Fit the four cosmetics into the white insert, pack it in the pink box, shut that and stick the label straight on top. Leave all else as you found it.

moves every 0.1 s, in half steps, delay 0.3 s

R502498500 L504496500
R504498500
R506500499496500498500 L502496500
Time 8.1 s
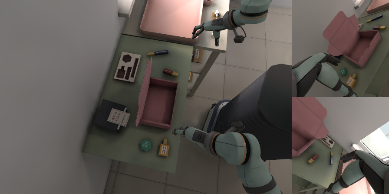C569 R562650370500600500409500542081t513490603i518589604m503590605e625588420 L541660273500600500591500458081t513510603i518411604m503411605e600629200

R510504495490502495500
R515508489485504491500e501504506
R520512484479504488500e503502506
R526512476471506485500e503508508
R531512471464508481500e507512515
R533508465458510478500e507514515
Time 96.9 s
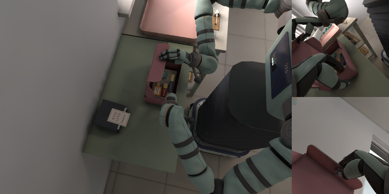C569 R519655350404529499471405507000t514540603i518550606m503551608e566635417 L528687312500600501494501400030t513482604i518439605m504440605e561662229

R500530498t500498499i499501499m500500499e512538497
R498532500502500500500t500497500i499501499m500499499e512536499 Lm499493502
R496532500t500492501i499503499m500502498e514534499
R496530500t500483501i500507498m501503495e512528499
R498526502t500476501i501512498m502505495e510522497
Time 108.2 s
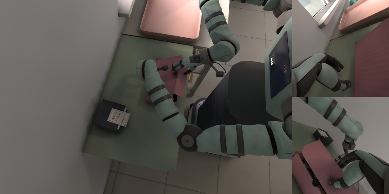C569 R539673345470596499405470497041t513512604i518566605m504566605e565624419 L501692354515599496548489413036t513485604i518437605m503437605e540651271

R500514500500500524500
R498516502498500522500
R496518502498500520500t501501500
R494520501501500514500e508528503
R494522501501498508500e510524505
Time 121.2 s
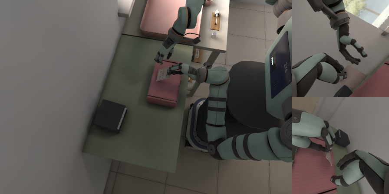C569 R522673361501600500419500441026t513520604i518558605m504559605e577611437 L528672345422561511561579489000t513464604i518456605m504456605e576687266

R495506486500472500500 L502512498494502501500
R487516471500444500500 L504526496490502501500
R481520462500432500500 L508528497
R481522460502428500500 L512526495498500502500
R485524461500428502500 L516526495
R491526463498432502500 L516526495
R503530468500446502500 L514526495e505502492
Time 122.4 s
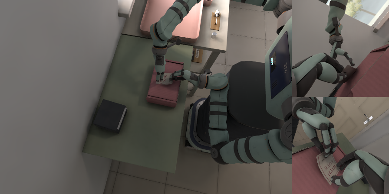C569 R518685347500600500494500400026t513520604i518558605m504559605e567628422 L532684344421561509559579485000t513464604i518456605m504455605e580689262

hold
L500496500497500488500t501494498i499505498m500503499
L498496502496500478500t500498499i500502499m500501499
Rm500500501 L496498502494500475500t500501500i500499500m500499500
Rt501500501i500501501 L496498502494500475500t500501500i500498500m500498500
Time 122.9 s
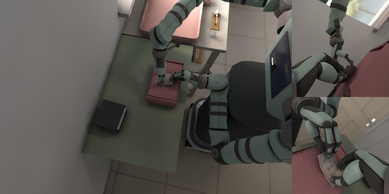C569 R518687347500600500496500400026t512520604i518558605m504559605e567630421 L532685344421561509559579485000t513464604i518456605m504456605e580689262

L496498502494500475500t500502500i500498500m500498500
Rt501501501 L496496500494500473500t500503500i500497500m500497500e502500520
L494498499494500473500t500507500i500494500m500494500
Ri501502500 L494500501494500475500t500510500i500494500m500493500
L496500502494500475500t500511501i500495500
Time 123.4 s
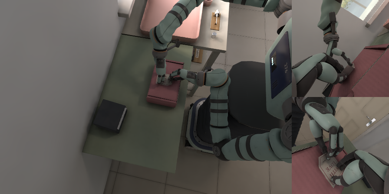C569 R518687347500600500496500400026t512520605i517558606m504558605e567630421 L531686344437577505575563481000t513465604i518454605m504454605e583690266

L494500501494500475500t500510501
Rt502500499 L496498500496500476500
Rm499500500 L498500500496500478500t500506501
L502500498497500486500t499506501
R502506500 L508498499
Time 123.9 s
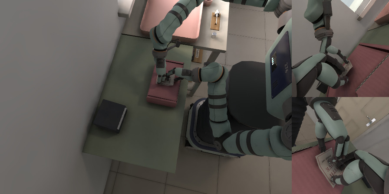C569 R518687347500600500496500400026t512520605i518559606m504559605e567630421 L530686344458591501588541478015t513475604i518447605m504447605e585690274

L514496497
Ri499500500m500501501 L521494494t499507502e504502498
L521490494
Rt500499500 L521486494t500502501
Rm501501501 L523484494t501496500
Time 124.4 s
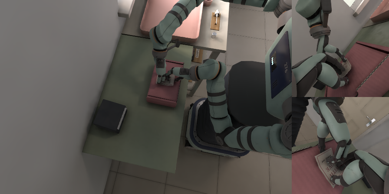C569 R518687347500600500496500400026t514520604i518559605m503558605e567630421 L532687344468595499592531477018t513477604i518447605m504446605e588691279

L523484494t501494499
Rt499500501
Rm501502501 L504496498
hold
hold
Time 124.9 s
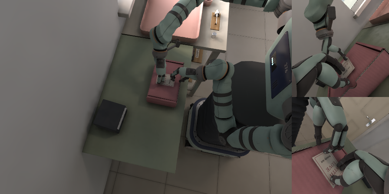C569 R518687347500600500496500400026t514520604i518559605m503558605e567630421 L538683342468595499592531477018t513477605i518447605m504446605e592692279

Rm500502501
Rt498499500
R504502500i500499500 L509488493t500506500i499493500m500493500
R506494501t498498500 L522470480500502500500t500512500i499487500m500488500
R518490498m500502501 L517444469500506502500t500511500e499498506
R535490493t499499500 L493414461502510504500e463488509
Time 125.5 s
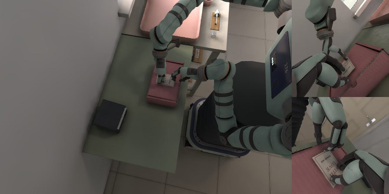C569 R518687347500600500496500400025t514521605i517559605m504558605e566630421 L538683342468595499592531477016t513475604i518447605m504446605e592692279

R537498491t501500500m500499500 L465416447501506506500e435480490
R523510494m500499499 L438448430499500508500e433482458
R508512499 L423470419501494506500e447486443
R502506498 L421472415508492499500e448482435
R504500498t500501500 L438468428510494495500e443474437
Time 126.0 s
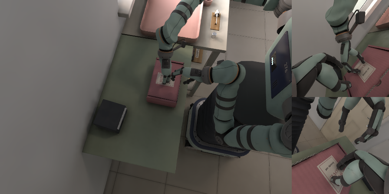C569 R525687346500600501496501400027t512519605i517558605m504560606e568628423 L535666331465594501590534473040t513487604i517434605m504435605e587690280

R508492499 L462466452510496497500e455478462
R520486496 L482472476506498499500e477488490
R537488493 L495486491502500498500e492496501
R539498493
R522512496
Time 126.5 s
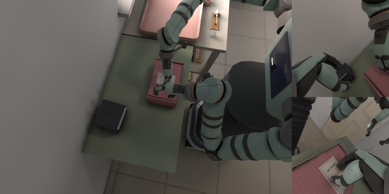C569 R527686345500600501496501400026t512520605i517558605m504559605e569628425 L518659313467594507592534479040t513487604i517434605m504434605e572685266

R508514497
hold
R502492500
R502470504500502500500
R500450522500508500500 L502496500
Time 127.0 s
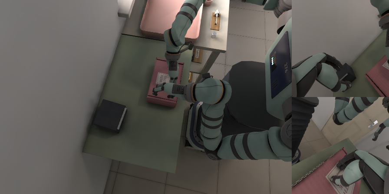C569 R532688344500600501496501400026t512520605i517558605m504559605e570628426 L518658313467594507592534479040t513487604i517434605m504434605e572685266

R501446552500520500500
R503448577500530500500
R504450587500532500500e555452561
R504454587500532500500
R504456587500534500500
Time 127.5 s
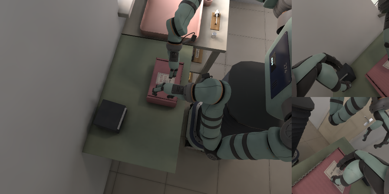C569 R531678352500600501485501401026t512520605i517558605m504559605e573622431 L518658313467594507592534479040t513487604i517434605m504434605e572685266

R503460575500530500500
R503470554500520498500
R501480532502512498500
R501490512
hold
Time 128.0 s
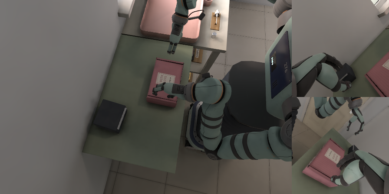C569 R532666375500600500456500410026t512520605i517558605m504559605e591610448 L518658314467594507592534479040t513487604i517434605m504434605e572685266

R502498498500500500500
hold
hold
hold
hold
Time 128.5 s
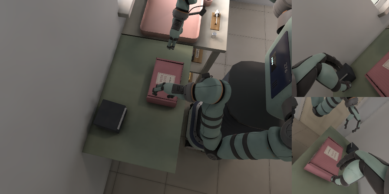C569 R532665377501600501454501411026t512520605i517558605m504559605e593609448 L518658314467594507592534479040t513487604i517434605m504434605e572685266

hold
hold
hold
hold
hold
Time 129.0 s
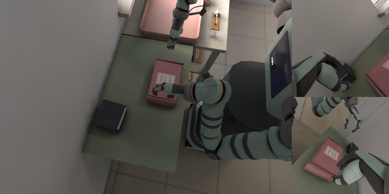C569 R532665377501600501454501411026t512520605i517558605m504559605e593609448 L518658314467594507592534479040t513487604i517434605m504434605e572685266

done
